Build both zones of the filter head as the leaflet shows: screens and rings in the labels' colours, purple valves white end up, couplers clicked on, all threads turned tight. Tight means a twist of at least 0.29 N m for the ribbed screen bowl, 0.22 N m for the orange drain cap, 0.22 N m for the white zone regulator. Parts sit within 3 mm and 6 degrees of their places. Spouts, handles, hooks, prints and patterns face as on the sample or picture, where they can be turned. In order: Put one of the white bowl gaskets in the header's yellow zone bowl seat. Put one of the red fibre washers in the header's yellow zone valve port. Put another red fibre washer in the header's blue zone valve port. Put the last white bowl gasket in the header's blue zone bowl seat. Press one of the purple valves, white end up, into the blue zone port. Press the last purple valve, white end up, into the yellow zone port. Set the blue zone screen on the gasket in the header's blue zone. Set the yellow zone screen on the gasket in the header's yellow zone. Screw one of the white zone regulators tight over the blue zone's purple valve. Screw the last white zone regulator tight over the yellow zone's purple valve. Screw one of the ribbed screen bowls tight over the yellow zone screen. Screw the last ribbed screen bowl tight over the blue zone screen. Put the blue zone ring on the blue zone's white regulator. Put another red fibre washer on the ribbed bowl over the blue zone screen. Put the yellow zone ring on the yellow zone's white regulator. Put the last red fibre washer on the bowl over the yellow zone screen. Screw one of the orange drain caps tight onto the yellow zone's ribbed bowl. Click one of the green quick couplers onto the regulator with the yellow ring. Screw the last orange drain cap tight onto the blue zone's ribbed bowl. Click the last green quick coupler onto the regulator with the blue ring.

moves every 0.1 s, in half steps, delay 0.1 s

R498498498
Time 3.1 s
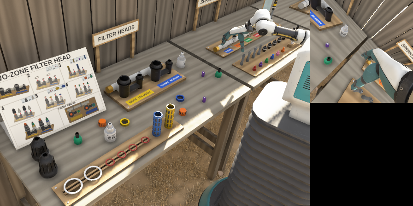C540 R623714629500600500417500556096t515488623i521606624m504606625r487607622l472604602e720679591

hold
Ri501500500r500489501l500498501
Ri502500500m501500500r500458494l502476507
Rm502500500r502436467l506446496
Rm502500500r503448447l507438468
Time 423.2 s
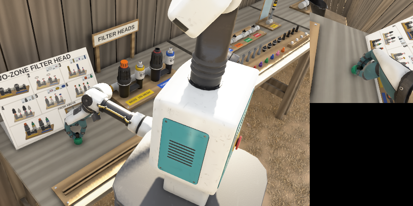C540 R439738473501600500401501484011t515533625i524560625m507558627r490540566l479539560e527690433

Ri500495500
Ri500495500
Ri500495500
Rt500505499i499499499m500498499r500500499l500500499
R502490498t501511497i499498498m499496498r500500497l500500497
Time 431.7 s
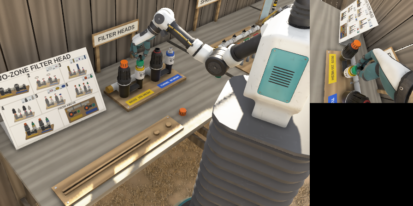C540 R498700566500600500401500485007t515533624i524554625m506556624r490543556l478542550e581674525

R502520498i499495498
R503524497
R503528497
R502530498
R502536498
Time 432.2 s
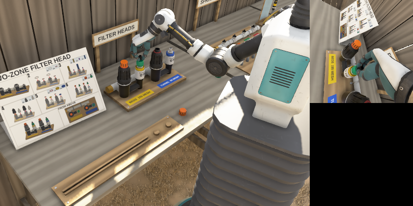C540 R498700566499600501401499485007t515533624i523554625m506556624r490543556l478542550e581674525

R502540498
R502542500
hold
hold
hold
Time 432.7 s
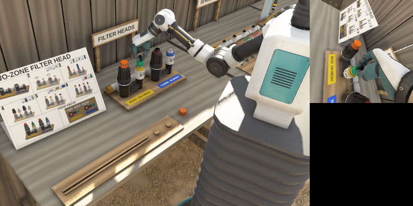C540 R498701566498600501401498485007t515533624i523553624m506555623r490543556l478542550e581674525

R504526499
R504508499496500493500
R504498499496500493500
R502490498499500494500
R502488498
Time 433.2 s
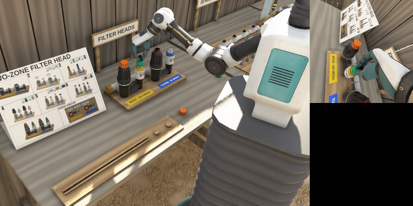C540 R498700566501600499401501485007t515534624i523554625m506556624r490543556l478542550e581674525

hold
hold
R502494498t500507498i499497499m500497499
R502498498t500499500i500499500m500499500
Rt500498500i500502500m500502500
R502498498t500496500i500504500m500504500
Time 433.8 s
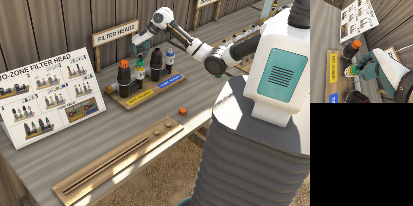C540 R498700566502600499401502485010t515532625i524555625m506557625r490543556l478542550e580673525

Rt500494500i500510500m500508500r500499502l500499501
Rt500495500i500511500m500508500r500497503l501498505
Rt500498500i500507500r500499505l500498504
Ri500502500m501502500r500499503l501498506
Rr500501505
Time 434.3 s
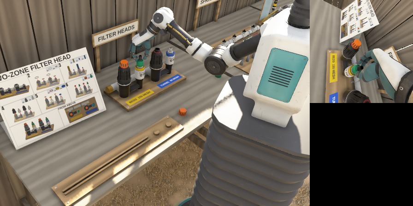C540 R498700566502600499401502485024t515527625i524566625m506566625r490541560l478540554e580673525

Rr500499505l501499504
hold
R501496496r500500502
Rr500500501
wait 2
R509470486t500488500i500512501m500512501
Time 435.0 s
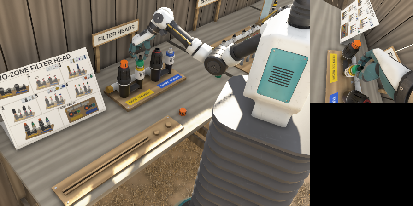C540 R498700566502600499401502485024t515527625i524566625m507566625r490540566l479539559e580673525

R518452469500496502500
R533480445500492502500i500510500
R546526424500486500500
R553552416500484500500
R551558419500484502500
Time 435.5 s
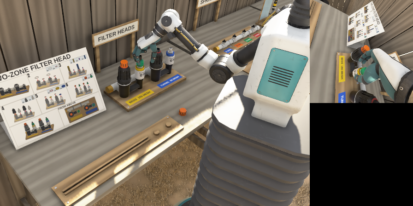C540 R506699553501600500403501477047t515516625i524578626m507578626r490540566l479539559e586679520

R554562422498486502500
R559564427498484500500
R568564439500484500500
R576562448500484500500
R583560459500484500500
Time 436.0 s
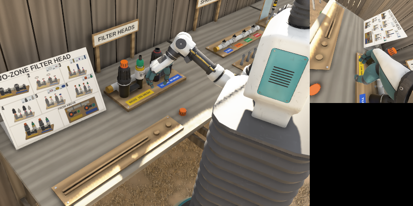C540 R523717535500600500407500464048t515516625i524578625m507578626r490540566l479539559e604691504

R587562468500484500500
R588562472500486500500
R588560472500486500500
R576552475500486498500
R559542480500488498500
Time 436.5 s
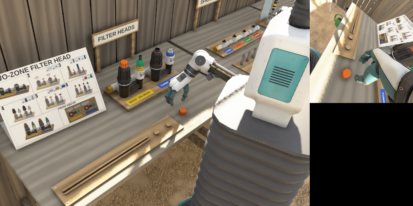C540 R546733527500600500413500451048t515516625i524578625m507578626r490540566l479539559e630693500

R530522489
R509506494
hold
hold
hold
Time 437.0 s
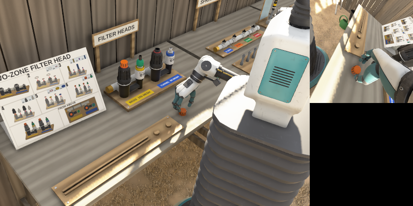C540 R552737525500600500415500448048t515516625i524578625m507578626r490540566l479539559e638692499

hold
R498500500
R497500503
hold
hold
hold
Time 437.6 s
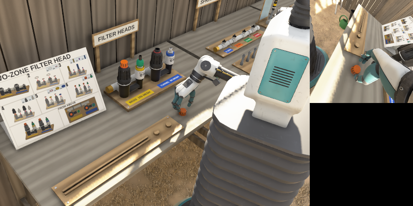C540 R552738525500600500415500448048t515516625i524578625m507578626r490540566l479539559e638692500

R500510498t500505500i500498500m500498500
R502522498t500510499i500496500m500495499r500500499l500501499
R502526498t500505499i500498499m500497499r500500501l500501500
R500522498t500498500i500499500m499500500l500500501
R498512498i500501500m500501500r500500501
